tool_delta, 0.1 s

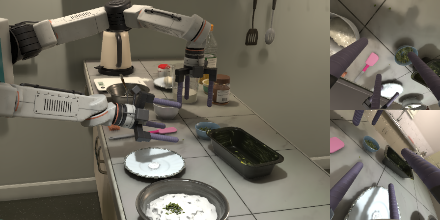R 38 480 1122, 90 28 35, 26 -96 10, 103. L 111 477 1312, 1 100 -4, 96 -2 -28, 107. Camera 578, 1 36 93, 100 -4 0

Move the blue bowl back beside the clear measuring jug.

R500500500500500500500 L474541505500502493500
